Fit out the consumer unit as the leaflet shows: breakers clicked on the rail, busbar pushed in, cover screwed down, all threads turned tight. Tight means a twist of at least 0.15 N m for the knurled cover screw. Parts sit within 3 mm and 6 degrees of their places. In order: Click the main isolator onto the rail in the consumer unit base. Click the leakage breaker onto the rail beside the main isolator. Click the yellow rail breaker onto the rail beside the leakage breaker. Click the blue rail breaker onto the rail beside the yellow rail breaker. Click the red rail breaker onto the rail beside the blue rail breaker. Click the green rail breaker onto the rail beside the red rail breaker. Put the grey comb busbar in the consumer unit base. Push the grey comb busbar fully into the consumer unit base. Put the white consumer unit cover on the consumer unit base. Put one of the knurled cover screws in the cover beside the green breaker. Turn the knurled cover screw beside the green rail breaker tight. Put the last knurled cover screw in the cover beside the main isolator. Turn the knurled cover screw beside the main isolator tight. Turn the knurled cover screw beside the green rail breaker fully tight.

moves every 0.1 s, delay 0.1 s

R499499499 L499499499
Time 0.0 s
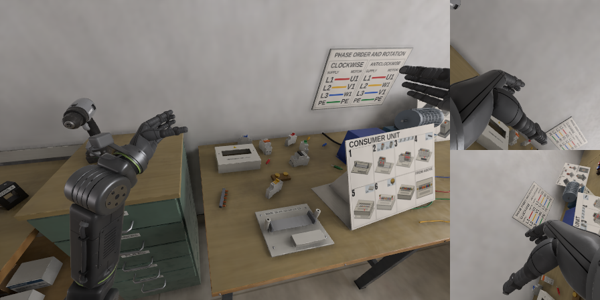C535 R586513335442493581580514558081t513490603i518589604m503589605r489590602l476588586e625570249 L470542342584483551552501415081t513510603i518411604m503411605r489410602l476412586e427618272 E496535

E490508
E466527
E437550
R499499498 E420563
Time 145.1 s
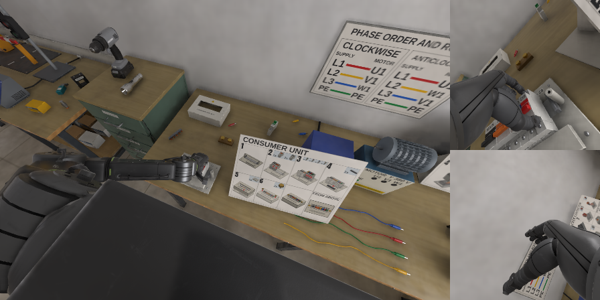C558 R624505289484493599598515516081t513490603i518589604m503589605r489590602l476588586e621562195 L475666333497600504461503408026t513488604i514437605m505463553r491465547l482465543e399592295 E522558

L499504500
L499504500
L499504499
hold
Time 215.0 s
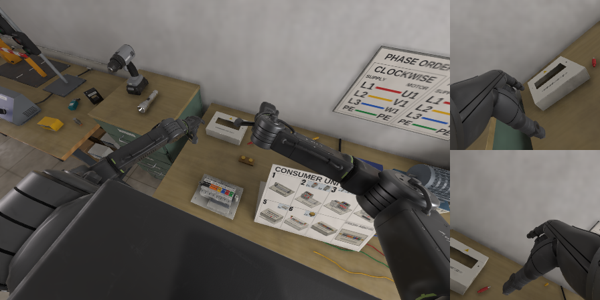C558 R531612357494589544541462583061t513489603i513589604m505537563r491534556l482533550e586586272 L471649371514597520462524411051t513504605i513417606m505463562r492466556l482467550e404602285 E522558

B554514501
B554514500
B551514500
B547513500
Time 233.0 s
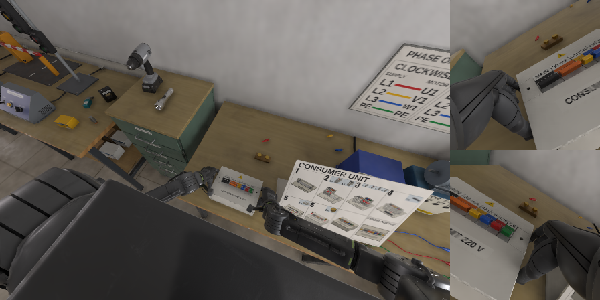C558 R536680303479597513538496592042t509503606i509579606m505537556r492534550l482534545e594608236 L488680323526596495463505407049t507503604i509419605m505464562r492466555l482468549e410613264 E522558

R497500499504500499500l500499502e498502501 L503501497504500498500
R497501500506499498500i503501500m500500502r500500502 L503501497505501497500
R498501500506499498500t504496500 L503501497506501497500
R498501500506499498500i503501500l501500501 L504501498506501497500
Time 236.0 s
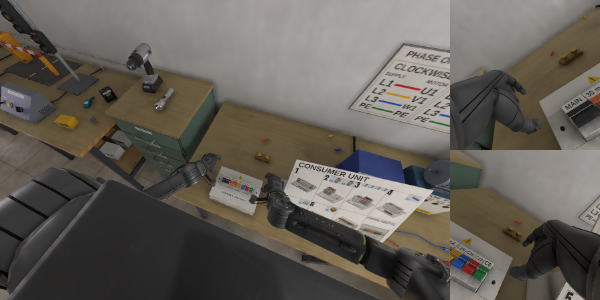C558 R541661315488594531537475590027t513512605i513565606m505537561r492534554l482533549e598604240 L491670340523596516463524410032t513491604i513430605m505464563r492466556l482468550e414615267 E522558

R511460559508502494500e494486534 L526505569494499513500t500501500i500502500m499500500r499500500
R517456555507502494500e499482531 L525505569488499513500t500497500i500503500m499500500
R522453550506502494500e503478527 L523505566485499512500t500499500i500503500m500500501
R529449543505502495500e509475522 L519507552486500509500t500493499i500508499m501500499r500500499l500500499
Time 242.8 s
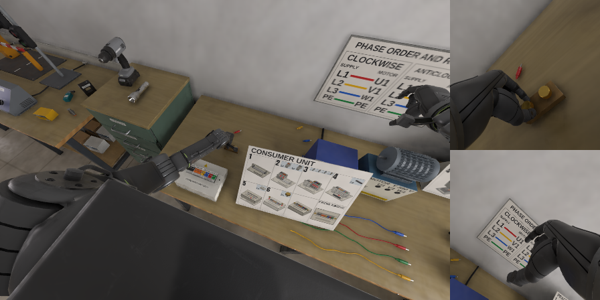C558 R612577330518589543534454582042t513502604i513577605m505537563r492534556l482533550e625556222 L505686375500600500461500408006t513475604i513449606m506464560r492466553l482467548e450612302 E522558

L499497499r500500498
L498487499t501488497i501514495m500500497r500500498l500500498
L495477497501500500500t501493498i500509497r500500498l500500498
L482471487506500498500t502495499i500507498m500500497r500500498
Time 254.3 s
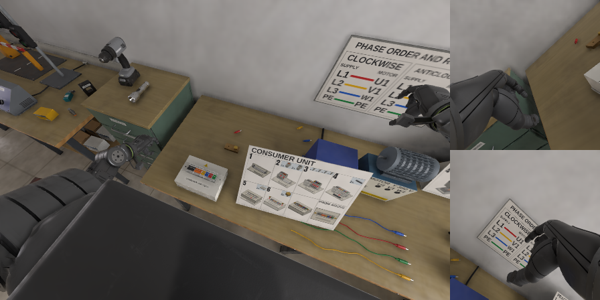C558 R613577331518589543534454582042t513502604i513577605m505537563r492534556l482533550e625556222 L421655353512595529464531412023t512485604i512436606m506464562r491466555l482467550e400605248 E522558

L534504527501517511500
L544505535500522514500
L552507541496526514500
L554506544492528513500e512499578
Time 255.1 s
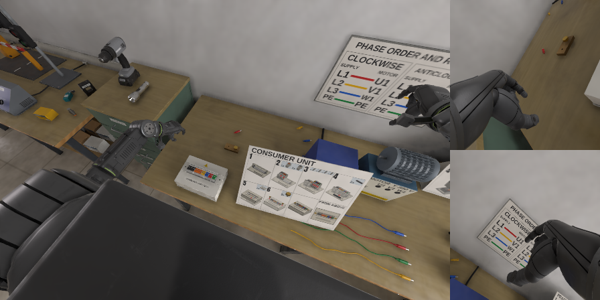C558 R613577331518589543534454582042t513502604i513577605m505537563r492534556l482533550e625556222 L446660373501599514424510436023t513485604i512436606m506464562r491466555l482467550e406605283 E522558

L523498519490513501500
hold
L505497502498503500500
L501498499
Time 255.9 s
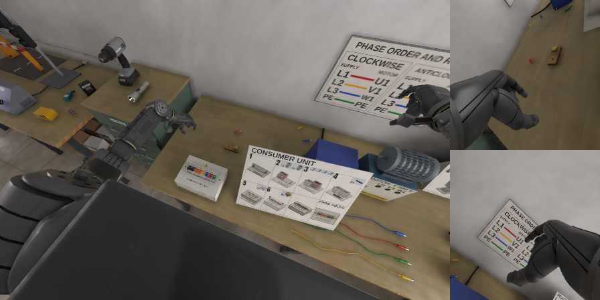C558 R613577330518589543534454582042t513502604i513577605m505537563r492534556l482533550e625556222 L456659380500600500413500451023t513485604i512436606m506464562r491466555l482467550e417603301 E522558

L511502497504498499500
L523504494508497498500
L540507491513495496500
L552510489516493494500
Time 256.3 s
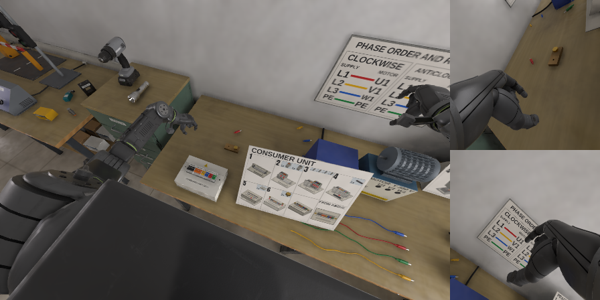C558 R613577330518589543534454582042t513502604i513577605m505537563r492534556l482533550e625556222 L458660380501600503414502450023t513485604i512436606m506464562r491466555l482467550e417604299 E522558

L561511488517492494500
L566512488515491494500
L568511488509491496500
L569511489502491498500
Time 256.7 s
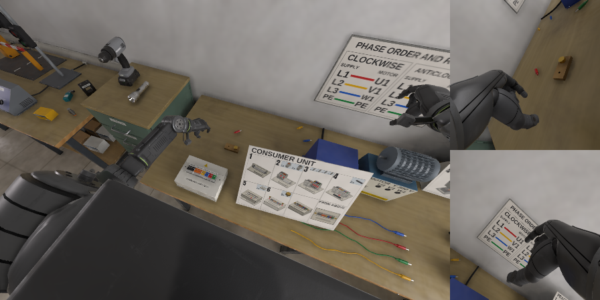C558 R613577330518589543534454582042t513502604i513577605m505537563r492534556l482533550e625556222 L476664377505598519418515444023t513485604i512436606m506464562r491466555l482467550e423612292 E522558

L570511490494491500500
L570512491488491502500
L568513492483491503500
L563515492482492504500e555491526
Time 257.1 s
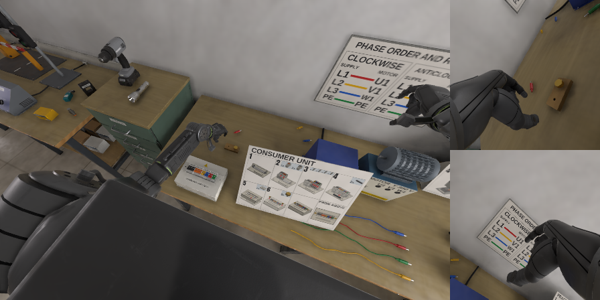C558 R613577330518589543534454582042t513502604i513577605m505537563r492534556l482533550e625556222 L497668374504598517424514436023t513485604i512436606m506464562r491466555l482467550e439618290 E522558

L545520494486494503500e538487526
L525523496e522489520
L509519498
hold
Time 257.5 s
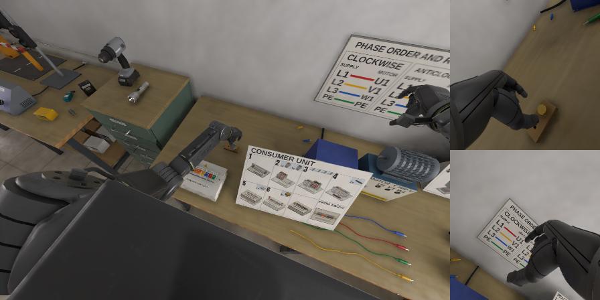C558 R612577330518589543534454582042t513502604i513577605m505537563r492534556l482533550e625556222 L513675372500600501429501430023t513485604i512436606m506464562r491466555l482467550e453615297 E522558

hold
hold
hold
hold
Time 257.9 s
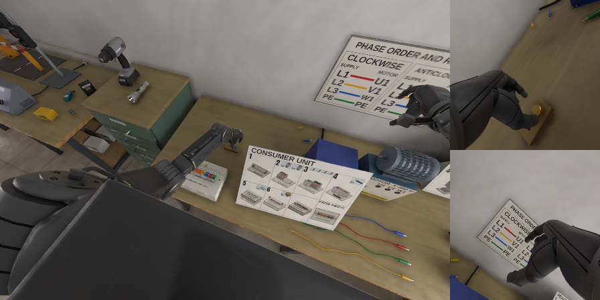C558 R613577330518589543534454582042t513502604i513577605m505537563r492534556l482533550e625556222 L514677372500600500429500429023t513485604i512436606m506464562r491466555l482467550e454615298 E522558

L498508500
L498517501
L498523501
L499522500
L499515499
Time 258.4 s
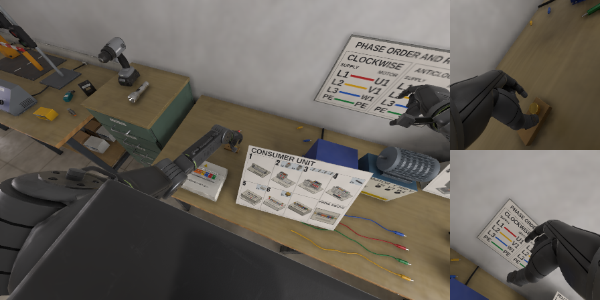C558 R613577330518589543534454582042t513502604i513577605m505537563r492534556l482533550e625556222 L514681372500600500429500429023t513485604i512436606m506464562r491466555l482467550e456614299 E522558

L499508499
hold
hold
hold
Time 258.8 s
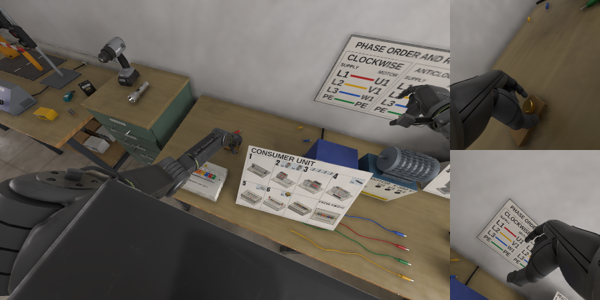C558 R612577330518589543534454582042t513502604i513577605m505537563r492534556l482533550e625556222 L514685372500600500429500429023t513485604i512436606m506464562r491466555l482467550e458613299 E522558

hold
Lt500495500i500506500
hold
Li500506500
Lt500496500i500507500
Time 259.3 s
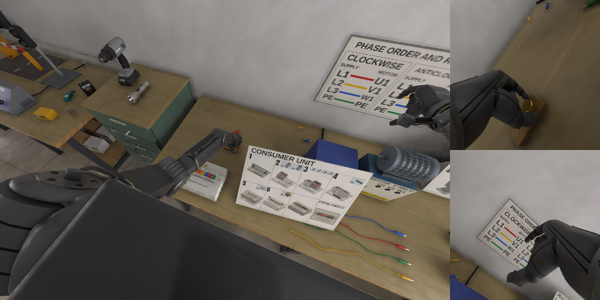C558 R613577330518589543534454582042t513502604i513577605m505537563r492534556l482533550e625556222 L514686372500600500429500429016t513481604i513441606m506464562r491466555l482467550e458613299 E522558

Lt500496500i500506500
Lt500496500i501507500
Lt500496500i501507500
Lt500496500i501504500
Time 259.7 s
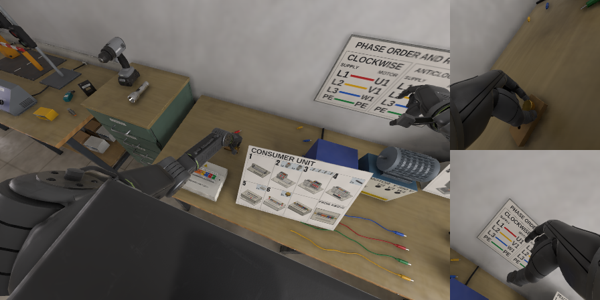C558 R613577330518589543534454582042t513502604i513577605m505537563r492534556l482533550e625556222 L514686372500600500429500429009t513478604i513447606m506464562r491466555l482467550e458613300 E522558

Lt500496499i500505498
Lt500492497i501509496m500500498r500500498l500500499
Lt501488496i502513495m500500497l500500498
Lr500500498l501500498
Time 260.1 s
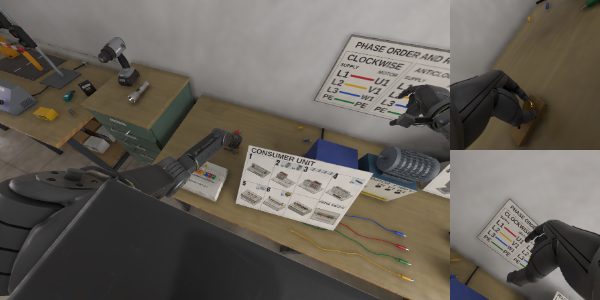C558 R613577330518589543534454582042t513502604i513577605m505537563r492534556l482533550e625556222 L514686372500600500429500429008t512477604i513449605m506463561r491466554l482467549e458613300 E522558

Lm500500497r500500498l501500498
Lr500500498l501500498
Lm500500497r500500498
L499496500
L499490500m500500497r500500498l500500498
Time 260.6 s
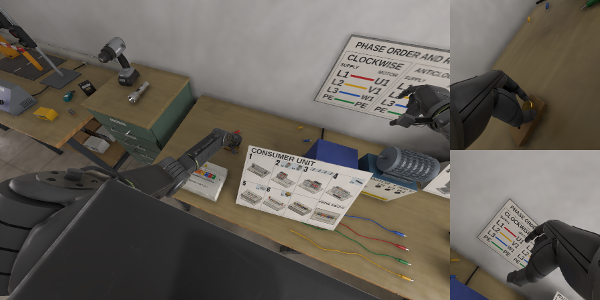C558 R612577330518589543534454582042t513502604i513577605m505537563r492534556l482533550e625556222 L514685372500600500429500429007t513477604i513450605m506463556r492466551l483467546e458613299 E522558

L499485499
L498482499
L498484499t502488497m500499498r500499498l500499498
L498489499
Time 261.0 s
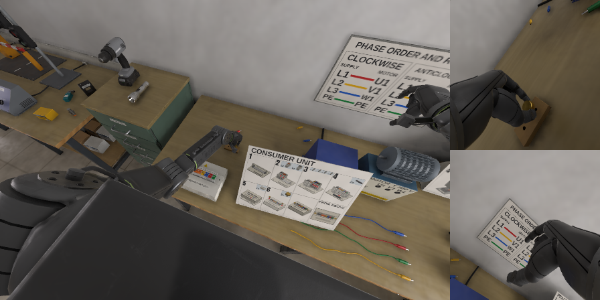C558 R612577330518589543534454582042t513502604i513577605m505537563r492534556l482533550e625556222 L514681372500600500429500429007t513477604i513450605m506463554r492466550l482467545e456614299 E522558

hold
hold
Lr500499499l500499499
hold
hold
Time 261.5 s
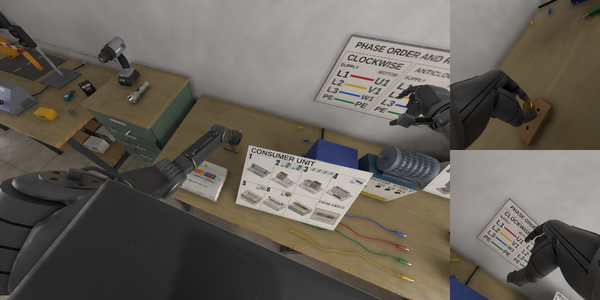C558 R613577330518589543534454582042t513502604i513577605m505537563r492534556l482533550e625556222 L514680372500600500429500429008t513477604i513450605m506462553r492465547l482465543e455614298 E522558

L499488499
L499475499
L498461496500499500500
L495454491500498500500
L490459478500495500500
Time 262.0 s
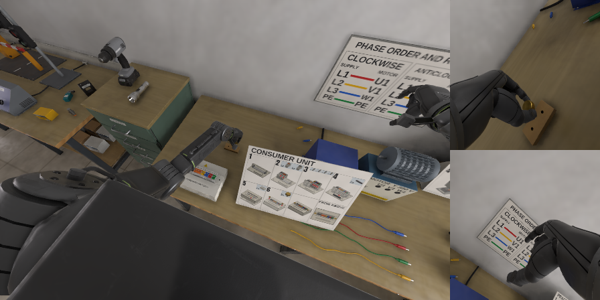C558 R612577330518589543534454582042t513502604i513577605m505537563r492534556l482533550e625556222 L514674372500600500429500429008t513477604i513450605m506462553r492464547l482465542e453615298 E522558

L485469465500492500500
L480482454499490500500
L478491448499489500500
L476497445500488500500
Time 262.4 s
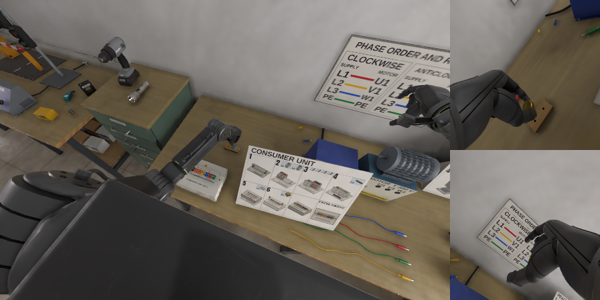C558 R613577330518589543534454582042t513502604i513577605m505537563r492534556l482533550e625556222 L510663363500600501434500424008t513476604i513450605m506462553r492464547l482465542e445619290 E522558

L476500444500487500500
L476501444500487500500
L476501444499487500500
L476501444499488501500
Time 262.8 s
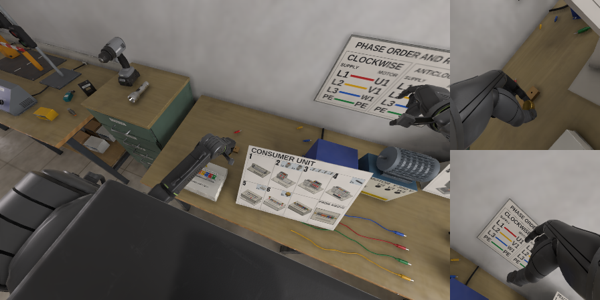C558 R613577330518589543534454582042t513502604i513577605m505537563r492534556l482533550e625556222 L503662346500600501445501416008t513476604i513450605m506462553r492464547l482465542e438623273 E522558

L477502445499488501500
L480505451500489500500
L483510460500491500500
L488517473500494500500
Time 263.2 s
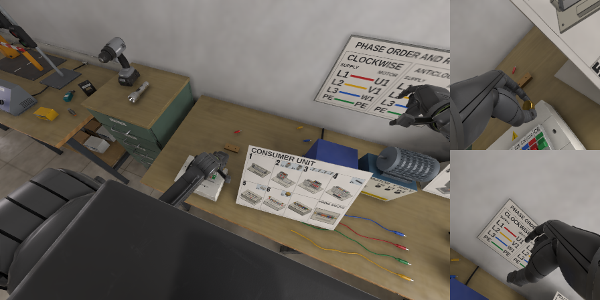C558 R613577331518589543534454582042t513502604i513577605m505537563r492534556l482533550e625556222 L497663330500600501456500410008t513476604i513450605m506462553r492464547l482465542e433623256 E522558

L493520486
L497517494
hold
hold
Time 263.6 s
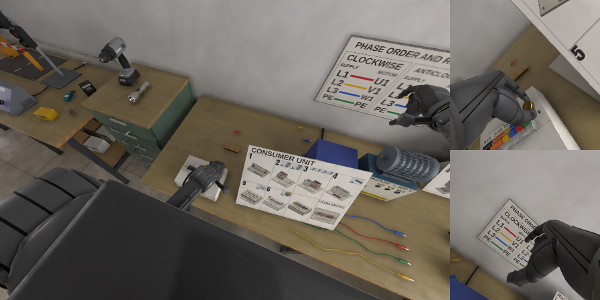C558 R613577331518589543534454582042t513502604i513577605m505537563r492534556l482533550e625556223 L494668324500600501461500408008t513476604i513450605m506462553r492464547l482465542e432622248 E522558

hold
hold
L499500499
L499502498
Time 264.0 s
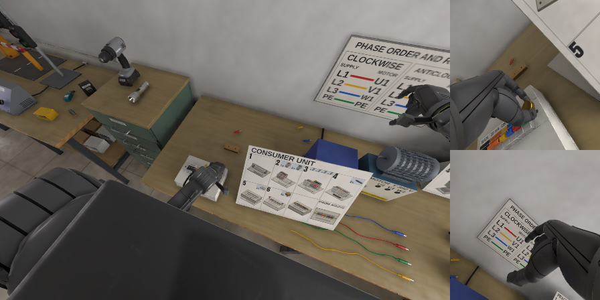C558 R613577331518589543534454582042t513502604i513577605m505537563r492534556l482533550e625556222 L494669323500600501461500408008t513476604i513450605m506462553r492464547l482465542e432622248 E522558

L498504498
L498506497
L498507498
L499507499
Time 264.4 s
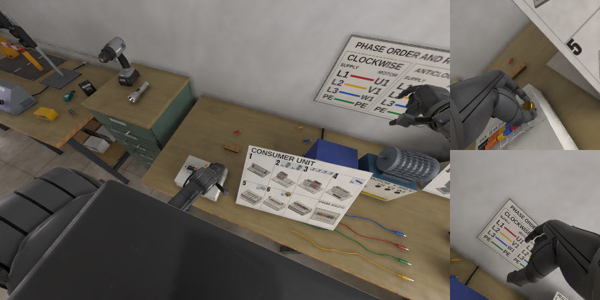C558 R613577331518589543534454582042t513502604i513577605m505537563r492534556l482533550e625556222 L494670323500600500461500408008t513476604i513450605m506462553r492464547l482465542e432622247 E522558

L499507499e497500505
L499506500e496500506
Le496500505
L499502499
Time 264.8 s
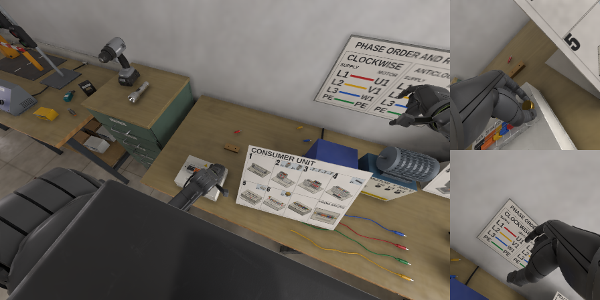C558 R613577331518589543534454582042t513502604i513577605m505537563r492534556l482533550e625556222 L494673323500600500461500408007t514475604i513449605m506462553r492464547l482465542e431622248 E522558

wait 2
L497499499
hold
L496499499
Lt499490497r500499500
L497499499
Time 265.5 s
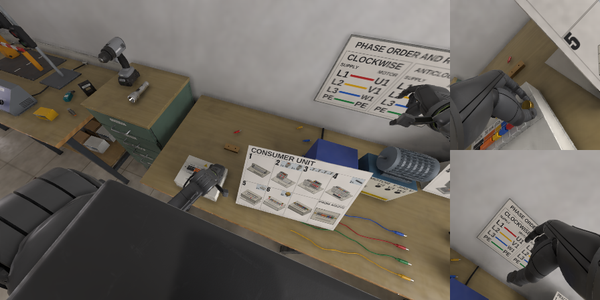C558 R613577330518589543534454582042t513502604i513577605m505537563r492534556l482533550e625556222 L493673323500600501461500408007t514475604i513449606m506462553r492464547l482465542e430622248 E522558

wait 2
Lt501494498i501506498m500500501r500500501l500500501
Lt500504500i500496500m500500502r500501502
Lt500505500i500496500l500501502
Lt500504500i499497500m500500502r500501502
Lt501502500m500500502
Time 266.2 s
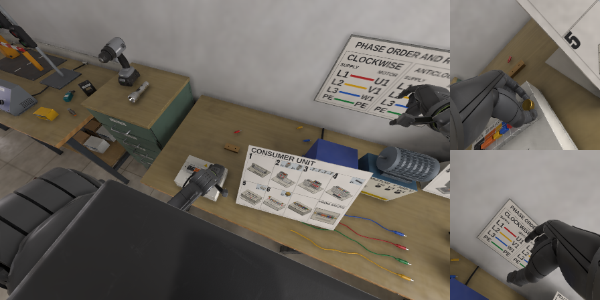C558 R613577331518589543534454582042t513502604i513577605m505537563r492534556l482533550e625556222 L493672323500600500461500408012t514478604i513445606m506462555r492465549l482466544e430622248 E522558

Ll501500501
Lt501499500i500501500m500500502r500500501
Lt501494499i501506499
Lt500488498i501513498r500500501l500500501
Lt500484497i502517496r500500501
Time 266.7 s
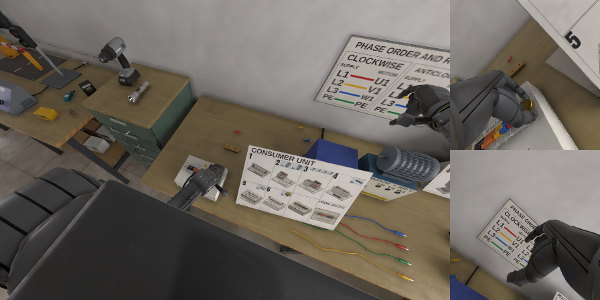C558 R613577331518589543534454582042t513502604i513577605m505537563r492534556l482533550e625556222 L493673323500600500461500408010t515476603i513446606m506462557r492465551l482466545e430622248 E522558

Lt497487497m500500501
Li503516495r500500501
Lt497487496
Lt497486496i504516494
Lt497485496l500500501
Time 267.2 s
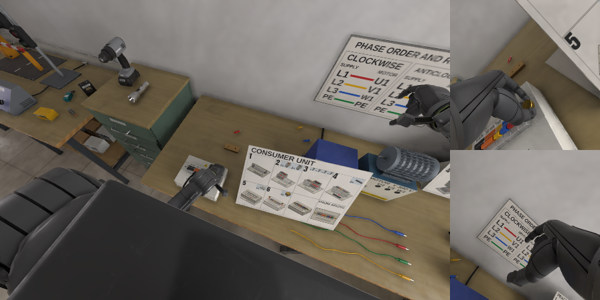C558 R613577331518589543534454582042t513502604i513577605m505537563r492534556l482533550e625556222 L493672323500600501461500408007t514474604i513448606m506462558r492465552l482466546e430622248 E522558

Li503516494
Lt499484496i501516494
Li500516495
Lt502484497i498516495
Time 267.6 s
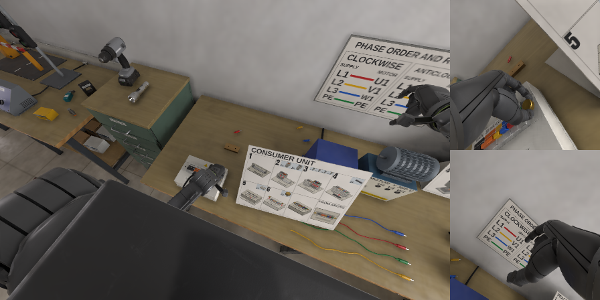C558 R613577331518589543534454582042t513502604i513577605m505537563r492534556l482533550e625556222 L493672323500600500461500408005t508473604i520450606m506462558r492465552l482466547e430622248 E522558

Lt496498500i502502500
Lt495501500i504498500
Lt496502500
Lt500504500i500496500
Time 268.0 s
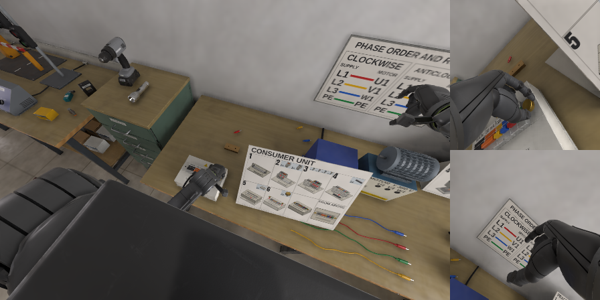C558 R613577331518589543534454582042t513502604i513577605m505537563r492534556l482533550e625556223 L493672323500600500461500408003t502473604i524452606m506462558r492465552l482466547e430622249 E522558

Lt506506500i494494500
Lt511506500i489494500
Lt512504500i489496500
Lt508498499i493502499
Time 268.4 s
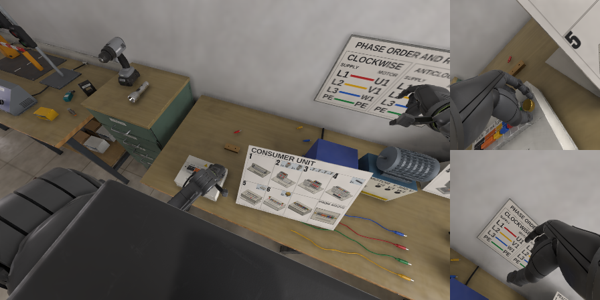C558 R613577331518589543534454582042t513502604i513577605m505537563r492534556l482533550e625556222 L493673323500600500461500408011t507478604i520446606m506462558r492465552l482466547e430622248 E522558

Lt504491498i499510498
Lt501485496i501516496
Lt497486497i502516496
Li502515495
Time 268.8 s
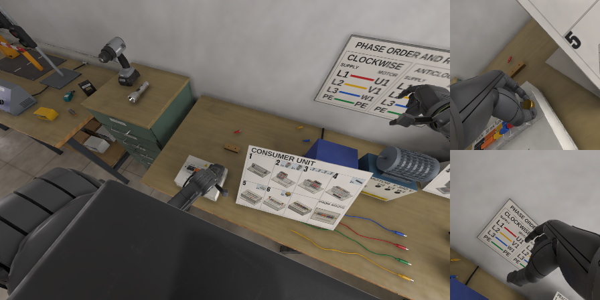C558 R613577331518589543534454582042t513502604i513577605m505537563r492534556l482533550e625556222 L493673323500600500461500408007t515475604i513447606m506462558r492465552l482466547e430622248 E522558

Lt497487496i503515495
Lt498486496
Lt498486496i504516495
L498500500t498485496
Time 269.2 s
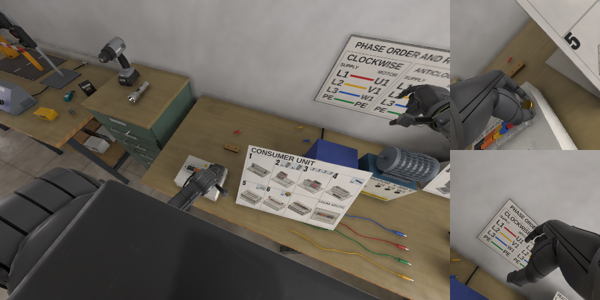C558 R613577331518589543534454582042t513502604i513577605m505537563r492534556l482533550e625556222 L493672323500600500461500408007t512474604i514448606m506462558r492465552l482466547e430622248 E522558

Lt499484496
Lt500484496i500516494
Lt501483496
Lt495497499i504504499
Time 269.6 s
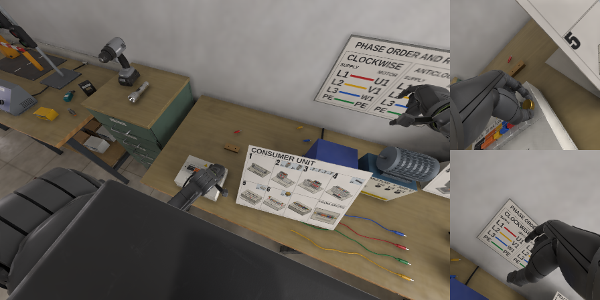C558 R613577331518589543534454582042t513502604i513577605m505537563r492534556l482533550e625556223 L493672323500600500461500408005t508474604i519449606m506462558r492465552l482466547e430622249 E522558

Lt494499500i505501500
Lt494501500i505499500
Lt498502500i502497500
Lt503505500i496495500
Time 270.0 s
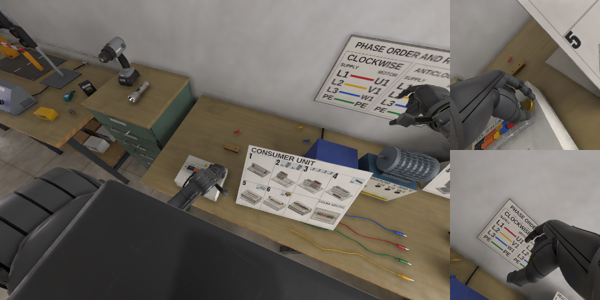C558 R613577331518589543534454582042t513502604i513577605m505537563r492534556l482533550e625556222 L493673323500600500461500408004t502473605i525451606m506462558r492465552l482466547e430622249 E522558

Lt509506500i490494500
Lt513505500i488496500
Lt510501499i491500499
Lt505494498i497507498
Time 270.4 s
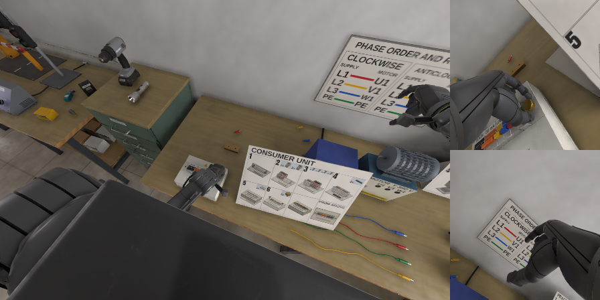C558 R613577331518589543534454582042t513502604i513577605m505537563r492534556l482533550e625556222 L493673323500600500461500408012t510478605i517445606m506462558r492465552l482466547e430622249 E522558

Lt502487497i501514497
Lt500485496i502516496
Lt497487497i502515496
Li503515495
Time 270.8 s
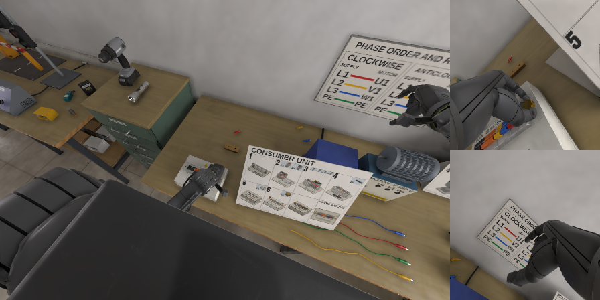C558 R613577331518589543534454582042t513502604i513577605m505537563r492534556l482533550e625556222 L493672323500600500461500408007t515475604i513448606m506462558r492465552l482466547e430622248 E522558

Lt497486496
Li504516495
Lt498485496
Lt498484496
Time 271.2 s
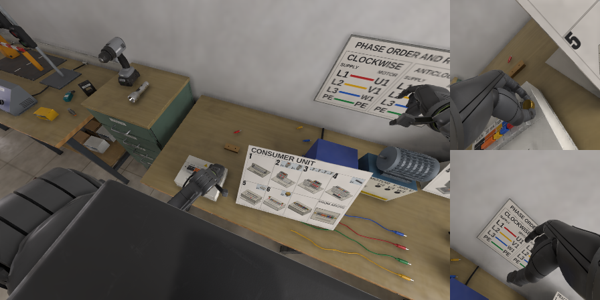C558 R613577331518589543534454582042t513502604i513577605m505537563r492534556l482533550e625556222 L493672323500600501461500408007t512475604i515448606m506462558r492465552l482466547e430622249 E522558

Li500516494
Lt501483496
Li499516495
Lt496498500i503502500
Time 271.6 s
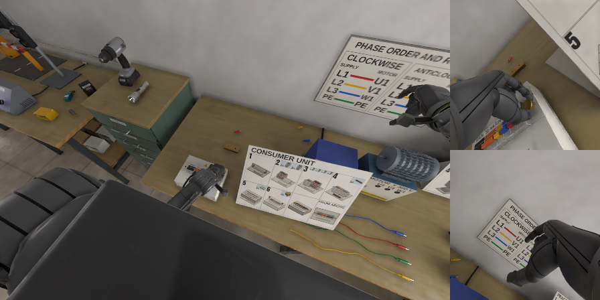C558 R613577331518589543534454582042t513502604i513577605m505537563r492534556l482533550e625556223 L493672323500600500461500408004t506473604i521451606m506462558r492465552l482466547e430622249 E522558

Lt495501500i505499500
Lt496502500i503497500
Lt501504500i499495500
Lt507506500i492493500
